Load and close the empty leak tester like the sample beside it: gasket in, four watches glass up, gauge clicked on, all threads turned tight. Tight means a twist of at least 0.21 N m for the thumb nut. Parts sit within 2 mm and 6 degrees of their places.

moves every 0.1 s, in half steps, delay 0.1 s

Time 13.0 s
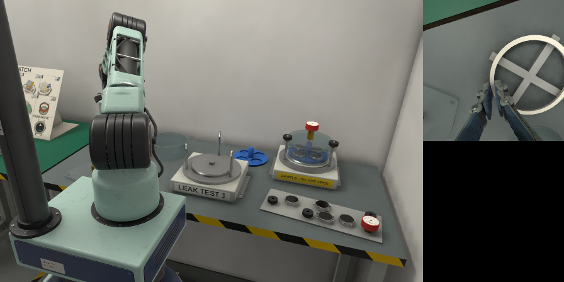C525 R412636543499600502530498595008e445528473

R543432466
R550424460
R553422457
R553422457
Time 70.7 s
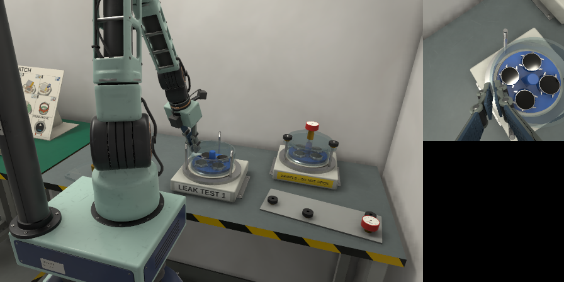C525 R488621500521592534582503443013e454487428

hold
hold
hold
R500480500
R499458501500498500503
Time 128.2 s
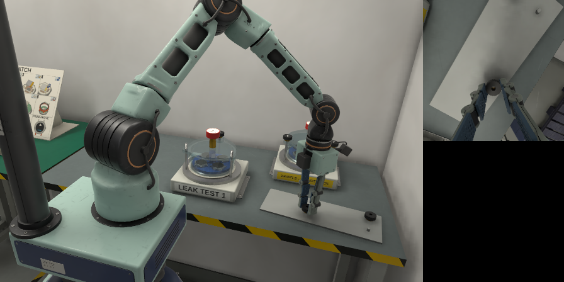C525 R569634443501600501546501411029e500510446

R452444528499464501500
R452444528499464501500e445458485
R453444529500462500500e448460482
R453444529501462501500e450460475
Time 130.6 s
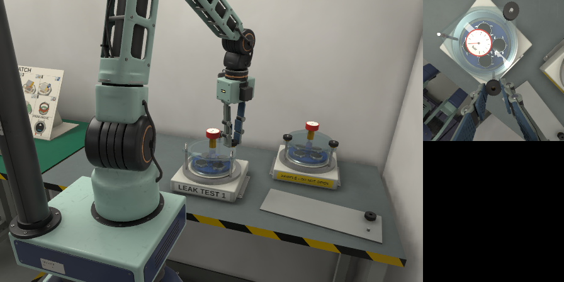C525 R518602474500600501563499577029e467484421

R500500500500412500500
R500500500500412500500
R500500500500412500500
R500500500500412500500
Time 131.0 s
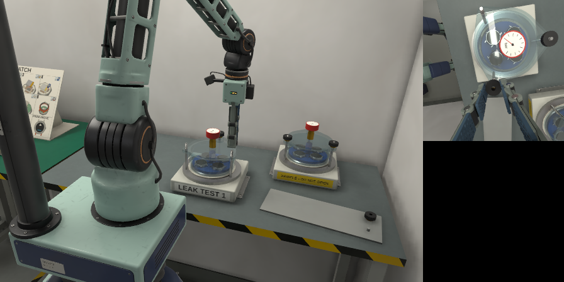C525 R518602474500600501502499600029e468484420

R499500501501412499500
R500500500501416499500
R500498500500434500500
R500498500500456500500
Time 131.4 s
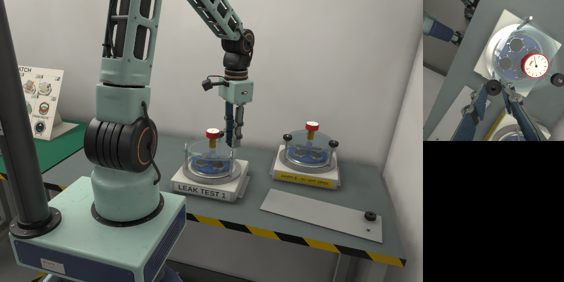C525 R518601474501600501442500582029e469484418

R500500500500478500500
hold
hold
R501510501499500501500
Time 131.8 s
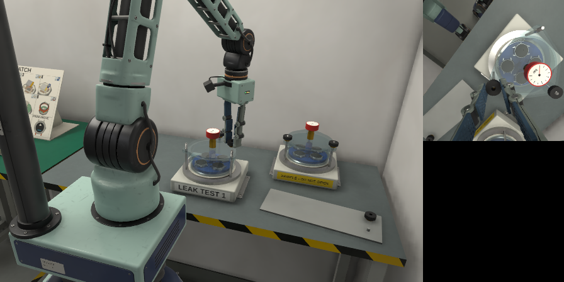C525 R518601474501600501438500578029e469484418

R501520501
R501520501
R499514499
R499514499
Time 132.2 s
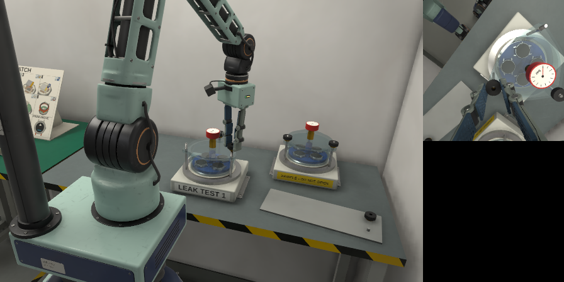C525 R518605474500600500438500578029e470485421

R500516500
R500518500
R500518500
hold
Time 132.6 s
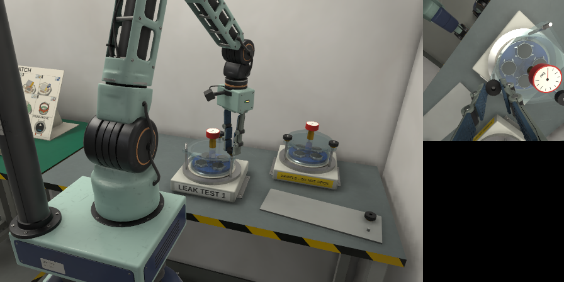C525 R518609474500600501438500578029e471486423

hold
R500502500500530500500
R500502500501564499500
R500502500501588499500
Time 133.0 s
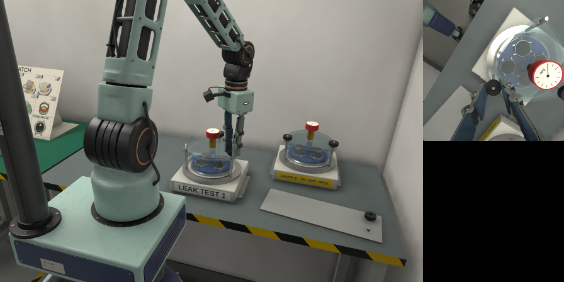C525 R518609474500600501457499590029e471486423

R500502500500600500500
R500502500500606500500
R500502500500608500500e484504515
R500502500500608500500
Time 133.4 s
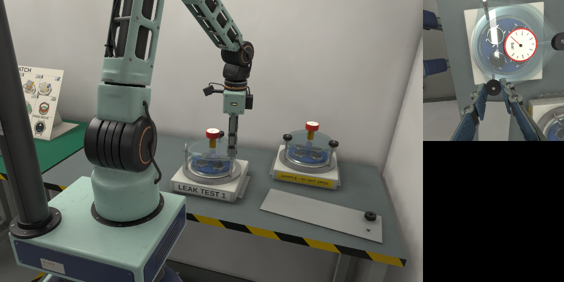C525 R518609474500600501541499591028e468486425

R500502500500606500500
R500502500500608500500
R500502500500606500500
R500502500500608500500
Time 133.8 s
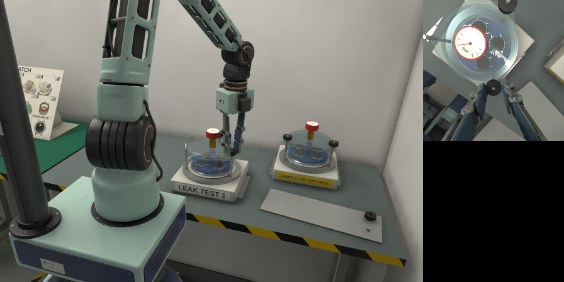C525 R518609474500600501590499543028e465487427

R500502500500606500500e481506518
R500502500500606500500
R500502500500606500500
R500502500500608500500
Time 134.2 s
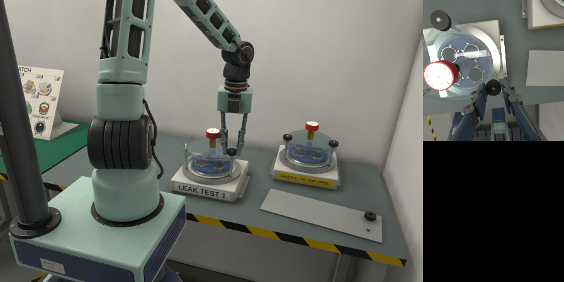C525 R518609474500600501594501466028e461488431

R500502500500608500500e475510523
R500502500500606500500
R500502500500606500500
R500502500500608500500
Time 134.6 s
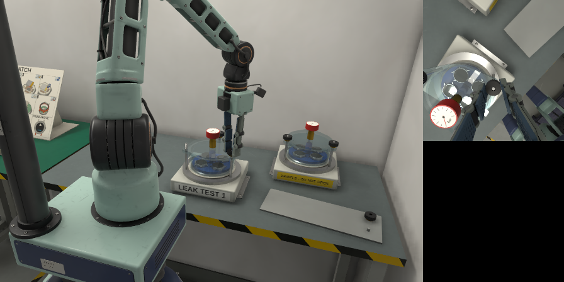C525 R517610474500600501541501409028e456490435

R500502500500608500500e466520534
R500502500500606500500
R500502500500608500500
R500502500500608500500
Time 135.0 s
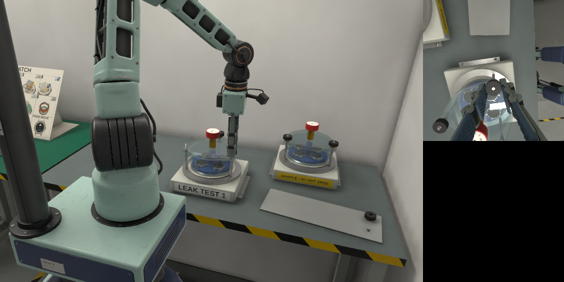C525 R517610474499600501463501407028e449494442

R500502500500606500500
R500502500499606499500e461538544
R500502500499606499500
R500502500500606500500
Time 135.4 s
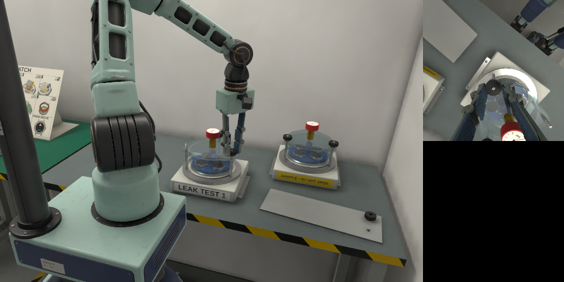C525 R517610474500600501404500471028e442501450

R500502500500606500500e470548544
R500502500499606501500
R500502500499606501500
R500502500500606500500
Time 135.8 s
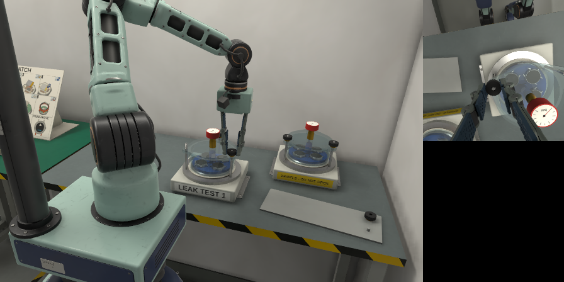C525 R517610474499600501412499548028e436511459

R500502500500606500500
R500502500499606501500e483554535
R500502500499602501500
R500502500500578500500
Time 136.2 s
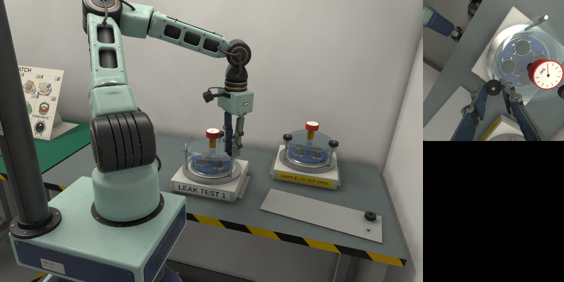C525 R517610474499600501463499593028e432521465

R500502500500546500510
R500502500500522500508
hold
hold
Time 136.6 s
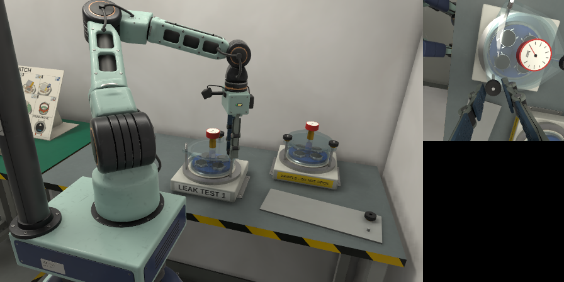C525 R517610474499600501484499599037e431524467

hold
hold
R500500500500470500500
R500500500500436500500e508476488
R500498500500412500500
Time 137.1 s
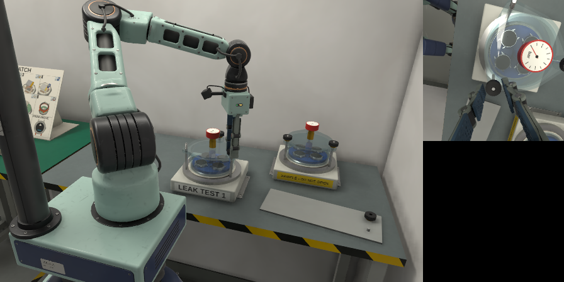C525 R517610474499600501469499595037e432521465

R500498500500400500500
R500500500500396500500
R500500500500394500500
R500500500500394500500e518458467
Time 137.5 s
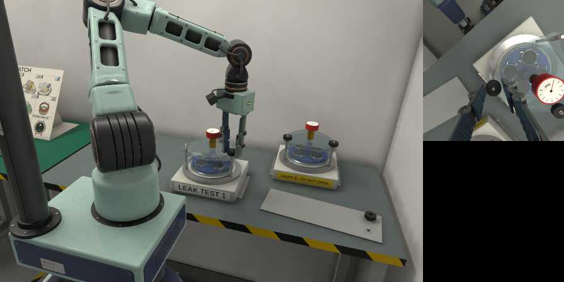C525 R517610474499600501413499549037e436511459

R500498500501394499500
R500500500501394499500
R500500500500394500500
R500500500500392500500e528464466
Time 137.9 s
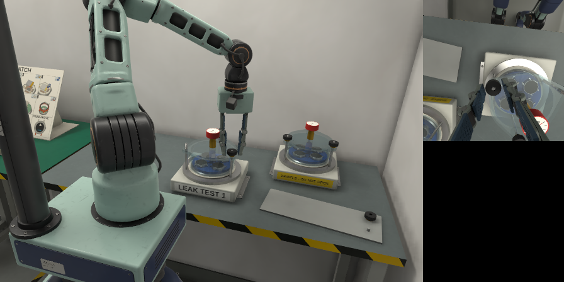C525 R517610474499600501407500463037e442502451

R500498500500394500500
R500500500500394500500
R500500500500394500500
R500500500500394500500
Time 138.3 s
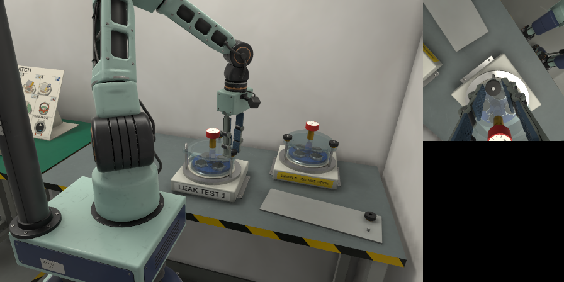C525 R517610474499600501454501411037e449495443

R500498500500394500500
R500498500500396500500e527482470
R500500500500396500500
R500500500500396500500
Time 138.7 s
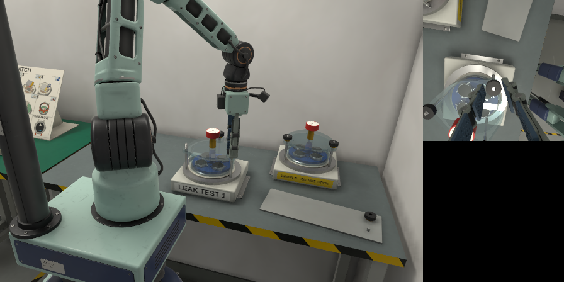C525 R517610474500600501540501408037e456491436

R500500500500394500500
R500500500500394500500e522490480
R500500500500394500500
R500500500500394500500
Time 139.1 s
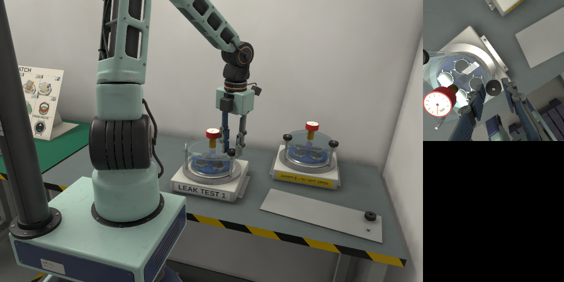C525 R518610474500600501594500465037e461488431

R501500499500394500500
R500500500500394500500e516494488
R500500500500394500500
R500500500500394500500
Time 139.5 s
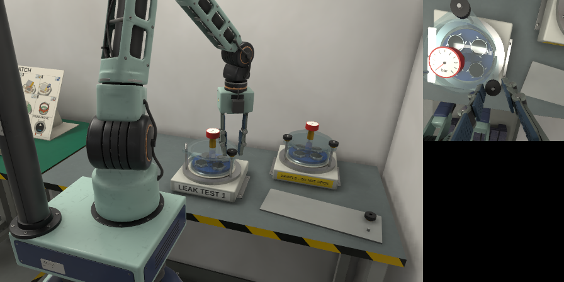C525 R518610474500600501594499533037e465487428

R500500500500396500500
R500500500500394500500
R500500500500394500500e509500492
R500500500500394500500
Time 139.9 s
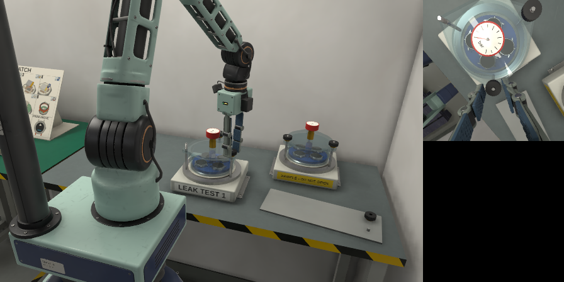C525 R518610474501600501543499590037e468486425

R499500501500394500500
R500498500500394500500
R501498499500398500500
R500500500500424500500
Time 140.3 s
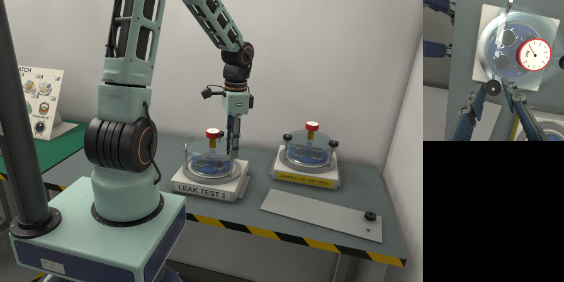C525 R518609474501600501457499590037e471486423

R500502500500454500500
R500500500500478500500
hold
hold
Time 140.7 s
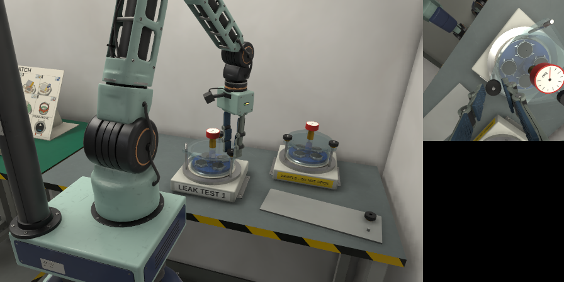C525 R518609474501600501438500579037e471486422

R500502500500502500481
hold
R500500500500500500500
hold
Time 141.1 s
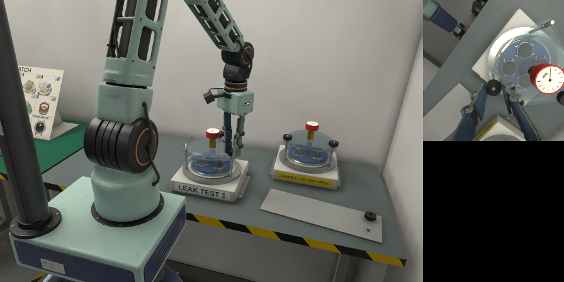C525 R518610474501600501439500579029e471486423

hold
hold
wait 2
R500500500500530500500
R500500500500564500500
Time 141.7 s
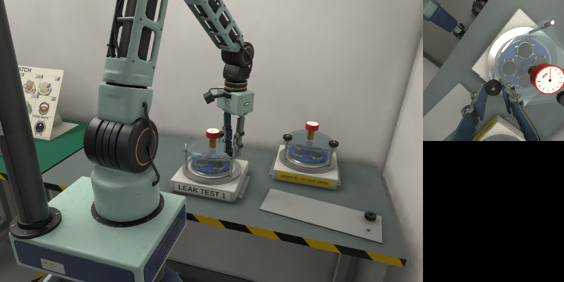C525 R518610474501600501441500580029e471486423

R500500500500588500500e487502512
R500500500500600500500
R500500500500604500500
R500500500500604500500
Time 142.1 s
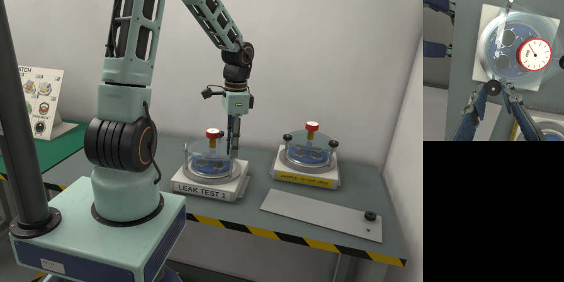C525 R518610474500600501514499599029e469486425

R500500500500606500500
R500500500500608500500
R500500500500606500500
R500500500500606500500e481504515
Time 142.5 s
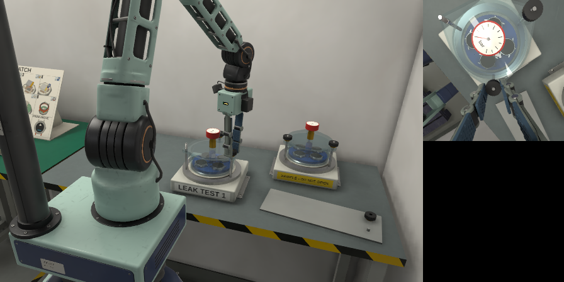C525 R518610474500600501574499567029e466487427

R500500500500604500500
R500500500500606500500
R500500500500606500500
R500500500500606500500
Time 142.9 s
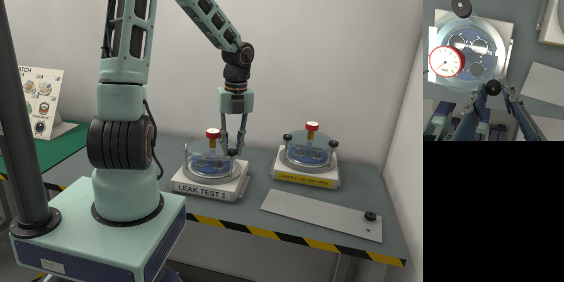C525 R518610474500600501600500494029e462488430

R500500500500606500500e476508522
R500500500500606500500
R501500501500606500500
R501500501500606500500
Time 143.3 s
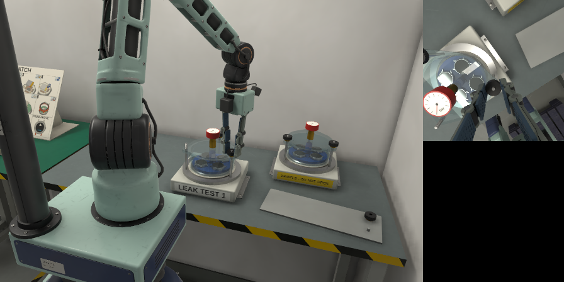C525 R517610474500600501566501425029e458490435

R501500501500606500500e469516528
R500500500500604500500
R500500500500604500500
R500500500500606500500
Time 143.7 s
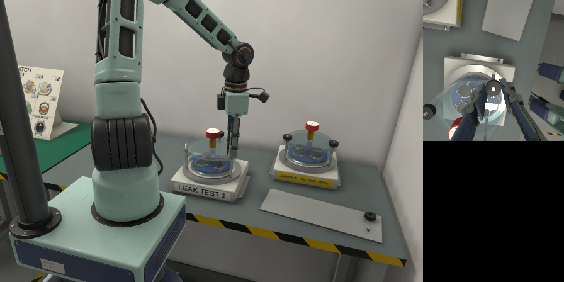C525 R517610474499600501493501400029e451493441

R500500500500606500500e463530539
R500500500499604499500
R500500500499606499500
R500500500500604500500
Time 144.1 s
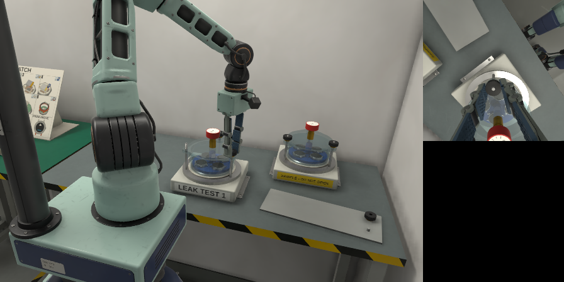C525 R517610474500600501423500436029e444500449

R500500500500606500500
R500500500500606500500
R500500500499606501500e471550543
R500500500499606501500
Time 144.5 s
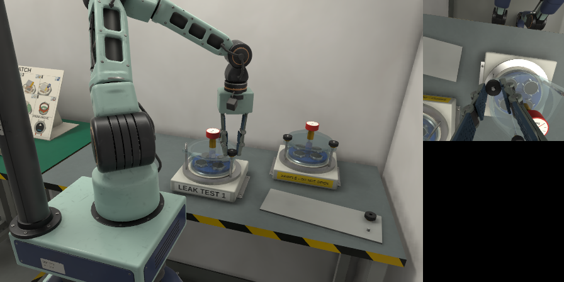C525 R517611474500600502400499510029e437509457

R500500500499604501500
R500500500500606500500
R500500500500606500500
R500500500500602500500e485550530
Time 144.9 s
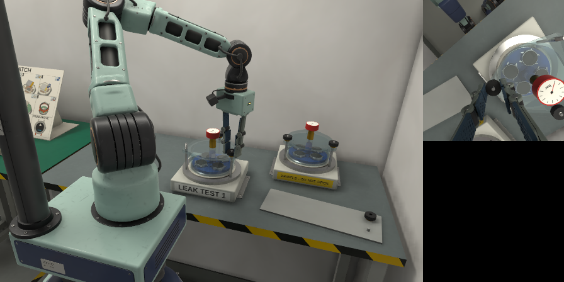C525 R517611474499600501438499578029e433519464

R500500500500576500500
R500500500500546500510
R500500500500522500508
hold
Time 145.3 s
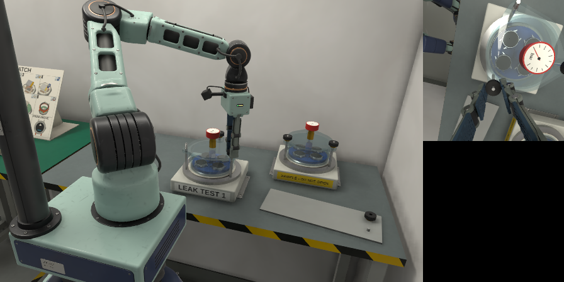C525 R517611474499600501482499598034e431524467

hold
hold
hold
R500500500500468500500
R500500500500436500500
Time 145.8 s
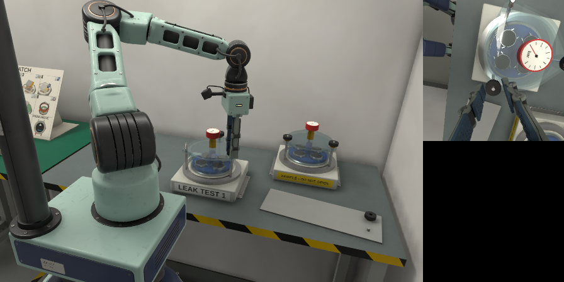C525 R517611474499600501467499594037e432523466

R500500500500414500500
R500498500499400499500e515460475
R500498500499392499500
R500500500500392500500
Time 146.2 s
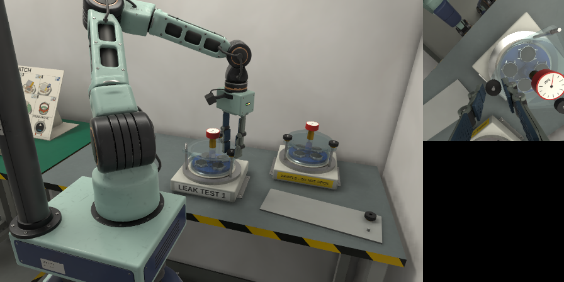C525 R517611474500600501412499547037e435514461

R501500499500392500500e524456467
R501500499500394500500
R500500500500394500500
R500498500500392500500
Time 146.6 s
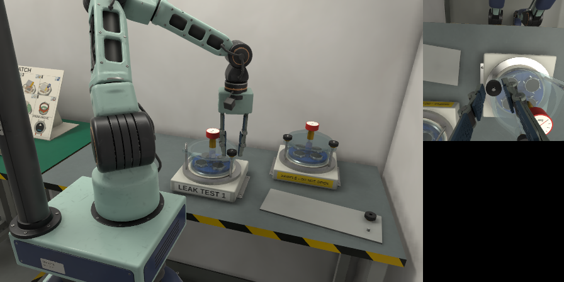C525 R517611474499600501405500469037e441504453

R500498500500392500500e529462460
R500500500500394500500
R500500500500394500500
R500500500500394500500e533470465
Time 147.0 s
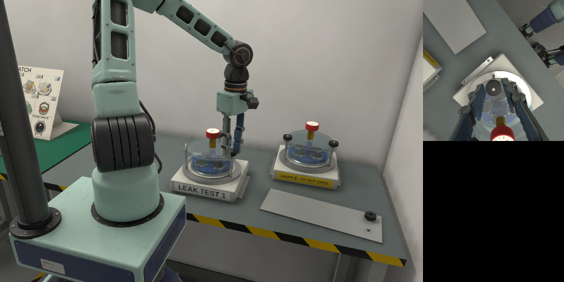C525 R517610474500600501457500410037e448496444

R500500500500394500500
R499500501500394500500
R500498500501394501500e530480470
R500498500501394501500
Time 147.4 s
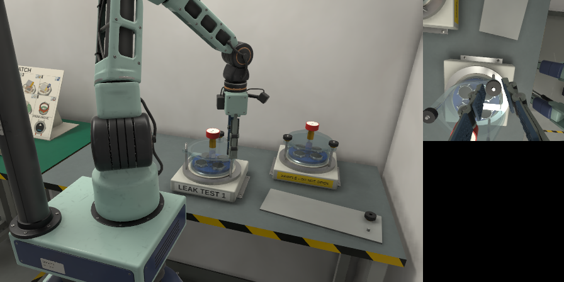C525 R518610474500600501535501406037e455491437

R500500500500394500500
R500500500500392500500
R500500500500394500500
R500500500500394500500e518494484
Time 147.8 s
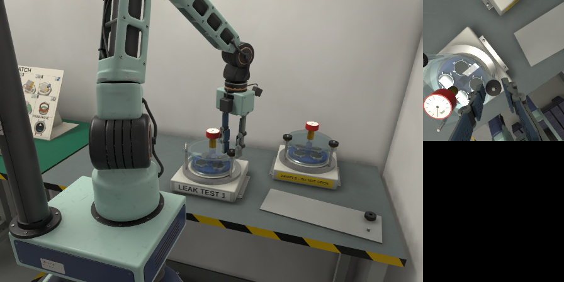C525 R518610474500600501587501451037e461488432

R500500500500392500500
R500500500500392500500
R500500500500394500500
R500500500500394500500
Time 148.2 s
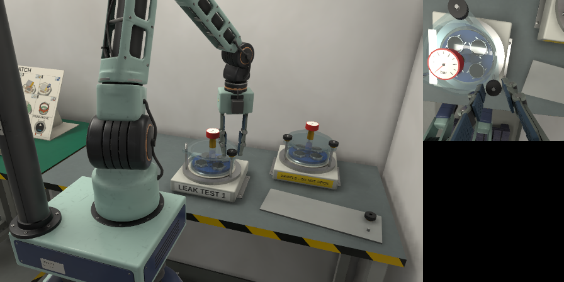C525 R518610474500600501595500530037e465487428

R500500500500394500500
R500498500500392500500e509496489
R500500500500392500500
R500500500500394500500
